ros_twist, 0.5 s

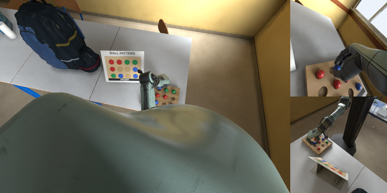R 526 234 840, 0 0 -100, 93 -37 0, 20, tips 20 35 149, 31 73 149, 8 75 150, -14 51 68. Camera 79 36 1717, 33 24 -91, 59 -81 0

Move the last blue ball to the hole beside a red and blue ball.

twist: {linear: {x: -0.008, y: -0.165, z: 0.017}, angular: {x: 0.00, y: 0.00, z: 0.00}}
gripper: {position: 0.005}
thumb: {thumb_x: 0.000, thumb_y: 0.006, thumb_z: -0.002}
index: {index_x: -0.001, index_y: -0.002, index_z: 0.000}
middle: {middle_x: -0.001, middle_y: -0.003, middle_z: -0.002}
ring: {ring_x: 0.000, ring_y: 0.002, ring_z: -0.003}
